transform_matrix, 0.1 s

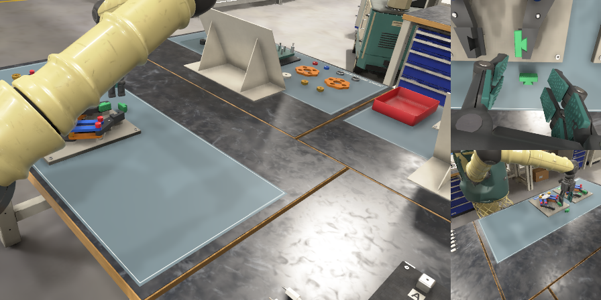R 796 -182 94, 0 -1 -100, 82 57 -1, 59. Base. Camera -342 -632 648, 84 5 -54, 12 -99 9
matrix: -0.574 0.819 -0.004 0.796 0.819 0.574 -0.009 -0.182 -0.005 -0.008 -1.000 0.094; gripper: 0.059
base: 0.000 0.000 0.000

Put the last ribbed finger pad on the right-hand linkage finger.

matrix: -0.737 0.676 0.007 0.805 0.675 0.737 -0.009 -0.181 -0.011 -0.002 -1.000 0.082
